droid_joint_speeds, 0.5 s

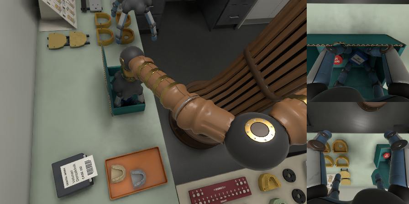R joints 51 85 -99 111 82 -83 16, 631 -220 1032, 0 0 -100, 70 71 0, 195, tips 0 -110 179, 110 0 179, 0 109 179, -110 0 179. L joints 24 78 -111 87 73 -67 25, 705 45 865, 9 0 -100, -71 70 -6, 60, tips 0 40 179, 39 0 179, 0 -40 179, -40 0 178. Torso joints 440. Base. Camera 744 397 1624, -19 -37 -91, -97 20 12

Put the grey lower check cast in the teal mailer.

[0.00, 0.00, 0.00, 0.00, 0.00, 0.00, 0.00, 0.00, 0.000, 0.000, 0.000, 0.000, 0.000, 0.000, 0.000, 0.000, 0.000, 0.000, 0.000, 0.000, 0.09, 0.20, 0.12, 0.24, 0.14, -0.16, 0.06, 0.69, 0.000, 0.000, 0.000, 0.000, 0.000, 0.000, 0.000, 0.000, 0.000, 0.000, 0.000, 0.000, 0.000, 0.000, 0.000, 0.000]
